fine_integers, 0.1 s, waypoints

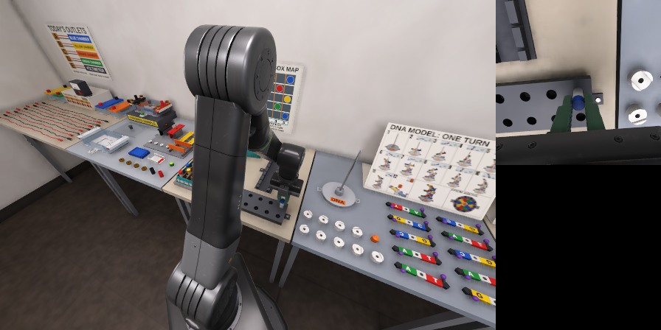R 245 -350 860, 0 0 -100, -76 -65 0, 17. Base. Camera -94 -38 1443, 67 -32 -67, -43 -90 0
24483,-35023,86002,-28487,13206,6,1680,0,0,0

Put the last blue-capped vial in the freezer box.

24513,-35108,87446,-28467,13310,-98,1386,-24,19,-1
